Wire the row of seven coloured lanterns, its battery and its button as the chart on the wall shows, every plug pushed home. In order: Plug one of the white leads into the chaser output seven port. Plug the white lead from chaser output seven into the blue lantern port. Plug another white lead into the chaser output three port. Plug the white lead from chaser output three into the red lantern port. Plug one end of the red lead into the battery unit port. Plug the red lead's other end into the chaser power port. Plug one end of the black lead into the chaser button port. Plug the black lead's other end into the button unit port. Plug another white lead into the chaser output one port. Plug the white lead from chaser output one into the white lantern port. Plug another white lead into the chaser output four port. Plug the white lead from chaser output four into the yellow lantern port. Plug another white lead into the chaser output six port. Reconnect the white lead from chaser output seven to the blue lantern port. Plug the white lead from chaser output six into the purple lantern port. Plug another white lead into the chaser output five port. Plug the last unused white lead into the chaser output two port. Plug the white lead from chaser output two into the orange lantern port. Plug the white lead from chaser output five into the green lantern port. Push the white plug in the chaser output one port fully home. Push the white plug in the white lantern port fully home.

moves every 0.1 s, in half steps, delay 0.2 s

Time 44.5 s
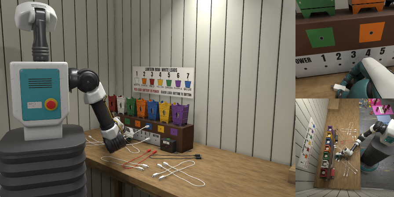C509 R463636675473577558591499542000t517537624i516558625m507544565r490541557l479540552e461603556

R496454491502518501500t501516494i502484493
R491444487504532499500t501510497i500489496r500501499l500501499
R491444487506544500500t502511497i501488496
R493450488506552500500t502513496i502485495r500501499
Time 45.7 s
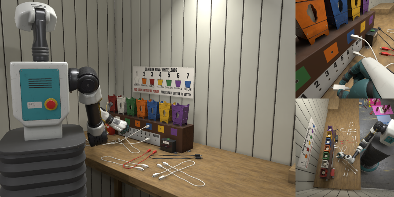C509 R465624668532575557587501450000t515537624i517558625m507545563r490543556l478542551e435600575

R515518506498526501500t503510497i502490497
R517502513
R513496512t501510496
R510496509i501489496
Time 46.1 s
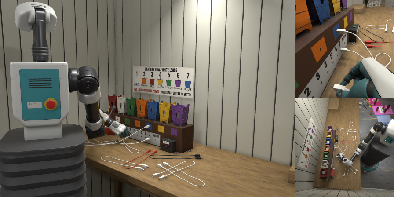C509 R468629669543576548574500433000t517537624i516559626m507545563r490543556l478542551e433594584

Rt500510497
hold
hold
R501494502
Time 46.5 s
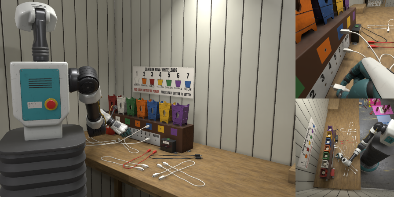C509 R470629670543576548575500433000t517536624i516558625m507545563r490543556l478542551e433593585

R504494507t501512496
R506494508
R507494506
R505496506
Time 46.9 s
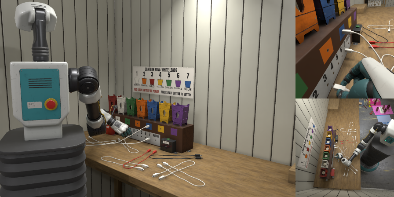C509 R471629672543576548575500433000t517537624i516558625m507545563r490543556l478542551e433592587

R505496506
R505496504
R505494504
R505496506i502487495
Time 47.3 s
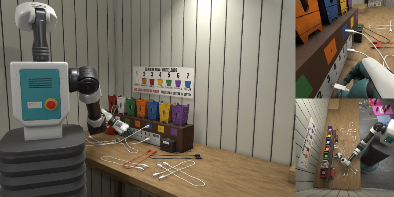C509 R472629673543577548575500433000t516537624i516559626m507545563r490543556l478542551e434591588

R504496507t502514495i503484494
Rt502517494i503482493
Rt503519493i503480492
Rt504522491i504478490
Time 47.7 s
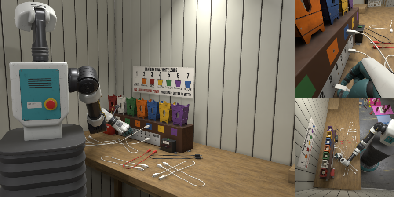C509 R472629674543577548575500433000t516537624i516558625m507545563r490543556l478542551e434590589

Rt504524490i505475489
R503496503
R505496506
R506496508
